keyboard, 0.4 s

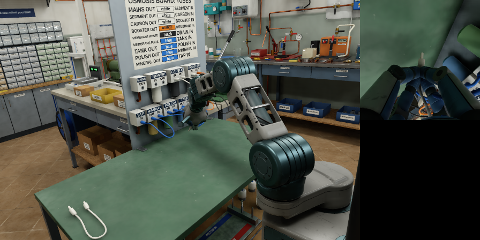R 29 446 1167, -8 72 69, 2 -69 72, 3, tips 0 -9 159, 9 0 160, 0 13 159, -10 0 160. Base. Camera 538, -3 34 94, 100 8 0

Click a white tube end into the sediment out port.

> d5 r12 s7 e1 j1 x3
